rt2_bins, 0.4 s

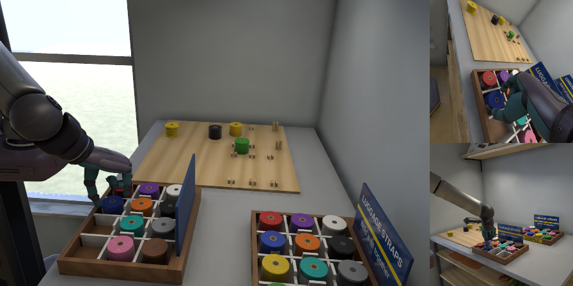R 366 -265 60, 0 0 -100, 76 65 0, 30, tips 15 16 124, 15 78 126, 7 43 72, -10 40 62, -21 39 56. Base. Camera 576 -857 455, 1 91 -41, 100 0 2

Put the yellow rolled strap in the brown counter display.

0 159 181 140 128 128 128 178 128 128 128 128 128 128 128 128 129 128 128 129 128 128 130 128 128 128
